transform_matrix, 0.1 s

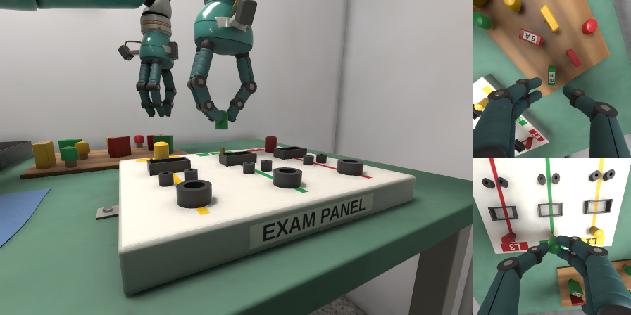R 517 130 102, -1 2 -100, -65 76 3, 10, tips 0 -13 146, 12 15 147, -12 14 147. L 618 304 108, 0 0 -100, 99 10 0, 32, tips 0 26 146, 12 -24 147, -12 -24 147. Base. Head 14 12. Camera 178 23 101, 95 24 -20, 25 -97 0
right matrix: -0.756 -0.654 -0.015 0.517 -0.655 0.756 0.021 0.130 -0.003 0.026 -1.000 0.102; gripper: 0.010; thumb: 0.000 -0.013 0.146; index: 0.012 0.015 0.147; middle: -0.012 0.014 0.147
left matrix: -0.101 0.995 0.000 0.618 0.995 0.101 -0.001 0.304 -0.001 0.000 -1.000 0.108; gripper: 0.032; thumb: 0.000 0.026 0.146; index: 0.012 -0.024 0.147; middle: -0.012 -0.024 0.147
base: 0.000 0.000 0.000
head: 0.249 0.202

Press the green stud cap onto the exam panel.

right matrix: -0.756 -0.654 -0.015 0.517 -0.655 0.756 0.021 0.130 -0.003 0.026 -1.000 0.099; gripper: 0.000; thumb: 0.000 -0.002 0.141; index: 0.012 0.006 0.144; middle: -0.012 0.005 0.143
left gripper: 0.033
head: 0.247 0.202
